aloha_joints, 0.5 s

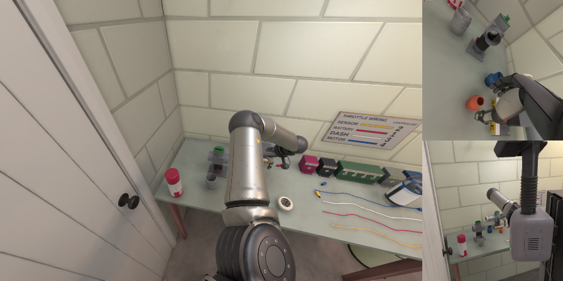R joints 119 54 -79 87 -83 82 43, 143 -604 73, 0 0 -100, 99 -11 0, 54, tips 12 6 105, 18 72 105, 4 72 105, -11 72 102. Torso joints 697. Base. Head -57 41. Camera 95 -74 641, 41 -63 -66, -84 -54 0
[2.086, 0.937, -1.382, 1.524, -1.448, 1.439, 0.748, 0.67, 0.012, 0.006, 0.105, 0.018, 0.072, 0.105, 0.004, 0.072, 0.105, -0.011, 0.072, 0.102, 0.697, 0.000, 0.000, 0.000, -0.999, 0.721]

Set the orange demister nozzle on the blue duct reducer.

[2.052, 0.997, -1.277, 1.494, -1.441, 1.367, 0.706, 0.54, 0.012, 0.014, 0.105, 0.018, 0.064, 0.105, 0.004, 0.064, 0.105, -0.011, 0.064, 0.102, 0.697, 0.000, 0.000, 0.000, -0.999, 0.721]
